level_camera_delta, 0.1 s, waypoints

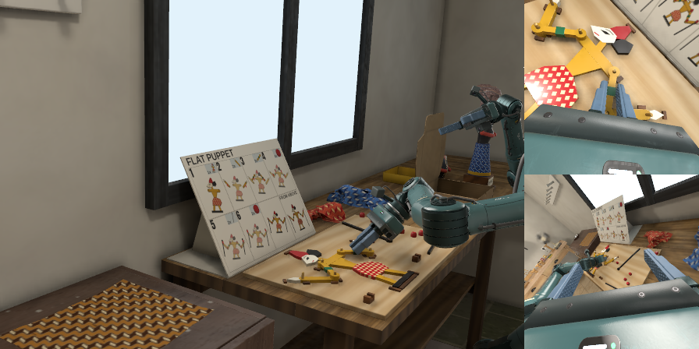R 585 195 1664, -90 29 -33, -20 40 89, 110. L 260 477 1341, -70 71 -8, -11 0 99, 17. Base. Camera 514, 1 22 98, 100 -4 0

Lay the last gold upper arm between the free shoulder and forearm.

R500500500 L500501500501500500513 B499500500
